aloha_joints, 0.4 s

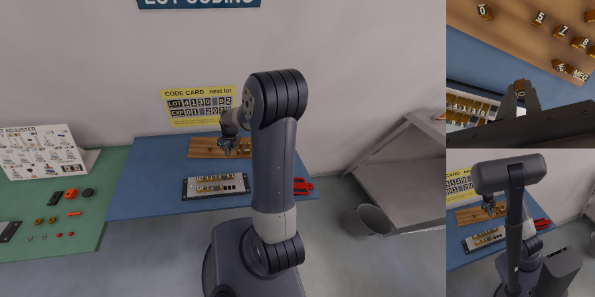R joints -8 37 92 0 51 -27, 494 65 101, 0 0 -100, 58 -82 0, 15. Torso joints 542. Base. Head -6 50. Camera 18 145 713, 63 -7 -77, -11 -99 0
[-0.147, 0.638, 1.604, 0.002, 0.898, -0.471, 0.14, 0.542, 0.000, 0.000, 0.000, -0.109, 0.879]

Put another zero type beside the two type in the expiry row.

[-0.275, 0.439, 1.965, 0.003, 0.739, -1.012, 0.00, 0.542, 0.000, 0.000, 0.000, -0.109, 0.879]
